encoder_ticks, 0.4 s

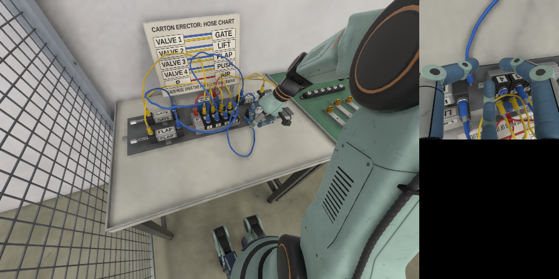R joints 28 10 106 30 58 -110, 421 -124 85, 15 31 -94, 40 85 35, 33, tips 0 -25 147, 21 12 147, -22 13 147. Torso joints 161. Base. Head -17 53. Camera 52 188 553, 58 -18 -80, -29 -96 0
2366,2166,3254,2394,2710,799,33,0,-25,147,21,12,147,-22,13,147,161,0,0,2048,1854,2650

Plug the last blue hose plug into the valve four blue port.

2356,2187,3274,2401,2668,786,34,0,-25,147,22,12,147,-22,13,147,161,0,0,2048,1854,2649
